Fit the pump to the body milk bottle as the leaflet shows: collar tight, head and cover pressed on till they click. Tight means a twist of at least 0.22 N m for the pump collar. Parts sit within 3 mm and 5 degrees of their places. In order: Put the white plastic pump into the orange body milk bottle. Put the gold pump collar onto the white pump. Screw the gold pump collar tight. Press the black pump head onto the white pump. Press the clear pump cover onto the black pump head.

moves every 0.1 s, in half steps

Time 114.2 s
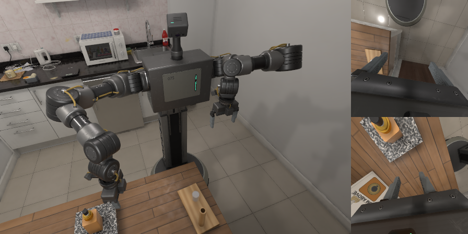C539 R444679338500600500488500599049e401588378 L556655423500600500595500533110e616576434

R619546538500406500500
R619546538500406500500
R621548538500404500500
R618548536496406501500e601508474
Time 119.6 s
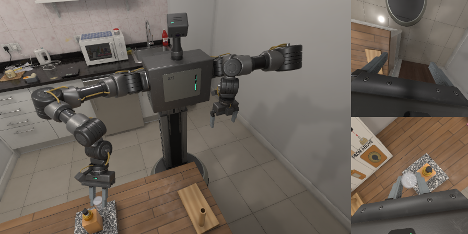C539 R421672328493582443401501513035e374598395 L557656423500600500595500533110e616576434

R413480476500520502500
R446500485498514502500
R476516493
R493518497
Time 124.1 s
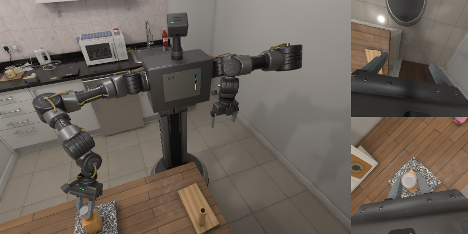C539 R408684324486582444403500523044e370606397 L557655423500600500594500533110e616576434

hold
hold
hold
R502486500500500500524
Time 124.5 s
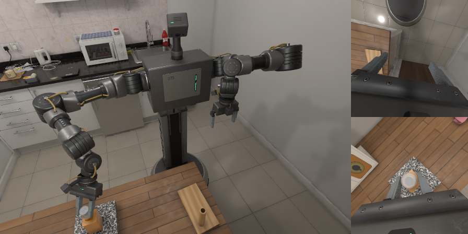C539 R408684324486582444403500523041e370606397 L557655423500600500595500533110e616576434

R502460500
R505432513
R508416537
R513418559e488466521
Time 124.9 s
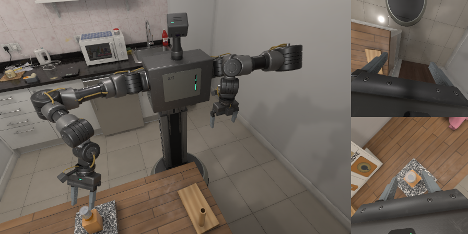C539 R409670329487582444403500523065e369603399 L557655423500600500595500533110e616576434

R517430570500500500500e490462521
R516450566e494460518
R512468548e500464510
R506484529e503474505
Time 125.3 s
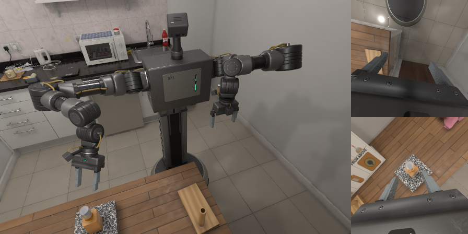C539 R412661341487581443403500523065e367596403 L557655423500600500594500533110e616576434

R503494514
hold
hold
hold
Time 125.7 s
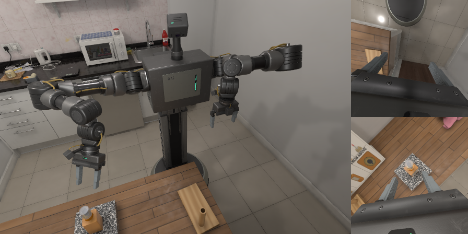C539 R412660342487582444403500523065e367594404 L557655423500600500595500533110e616576434

hold
hold
hold
hold
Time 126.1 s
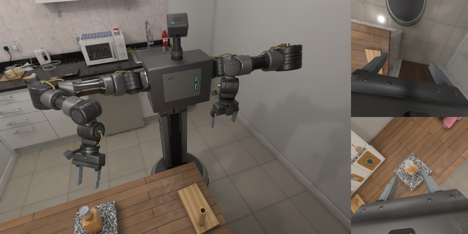C539 R412660342487582444403500523065e368594404 L557655423500600500595500533110e616576434

done
